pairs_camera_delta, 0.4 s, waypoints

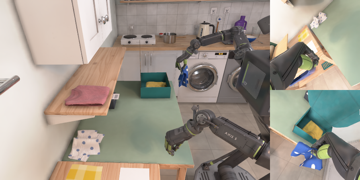R 378 -164 1461, 13 85 51, -99 9 10, 0, tips 16 39 125, 22 52 126, 2 48 125, -12 47 122, -28 85 110. L 174 266 821, 3 87 50, 99 4 -12, 0, tips 14 -39 123, 22 -48 125, 4 -49 125, -13 -51 121, -28 -53 109. Base. Camera 1625, -3 -86 -51

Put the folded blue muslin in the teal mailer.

R: position x=-6 y=+39 z=+23 rotation rx=-0.1 ry=+2.6 rz=-4.5 grip=+1 thumb thumb_x=+5 thumb_y=+39 thumb_z=-22 index index_x=-4 index_y=-26 index_z=-13 middle middle_x=+3 middle_y=-10 middle_z=-6 ring ring_x=+0 ring_y=+1 ring_z=+0 | L: position x=+0 y=+0 z=+0 rotation rx=+0.1 ry=+0.0 rz=+0.0 thumb thumb_x=+1 thumb_y=-3 thumb_z=-1 index index_x=+0 index_y=-1 index_z=+0 middle middle_x=+0 middle_y=+0 middle_z=+0 ring ring_x=+0 ring_y=+0 ring_z=+0 little little_x=+0 little_y=-1 little_z=+0 | base forward=+0 left=+0 turn_left=+0.0
